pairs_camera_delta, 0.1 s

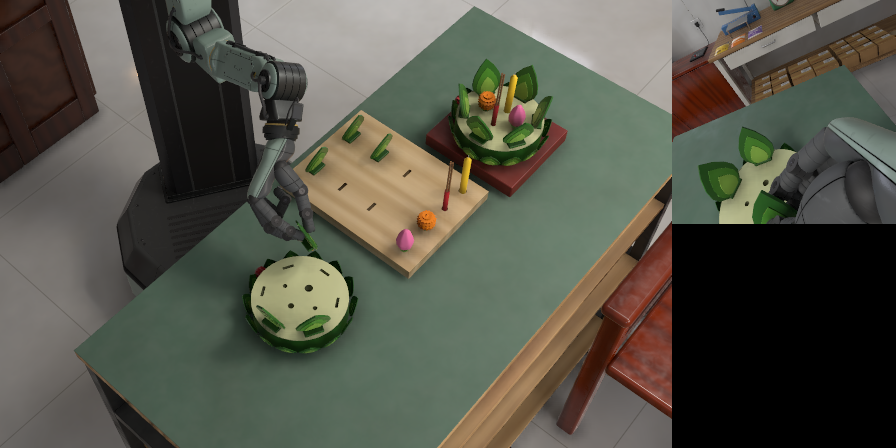R -63 9 1649, 57 82 11, -82 57 0, 3, tips 19 43 148, 31 64 150, 8 66 150, -14 52 67. Base. Camera 1480, -1 -58 -81

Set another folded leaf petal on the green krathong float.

position x=-18 y=+12 z=-9 rotation rx=-0.2 ry=+5.5 rz=+7.7 grip=-3 thumb thumb_x=+2 thumb_y=+18 thumb_z=-6 index index_x=-2 index_y=-9 index_z=-3 middle middle_x=-1 middle_y=-7 middle_z=-4 ring ring_x=+0 ring_y=+0 ring_z=+0
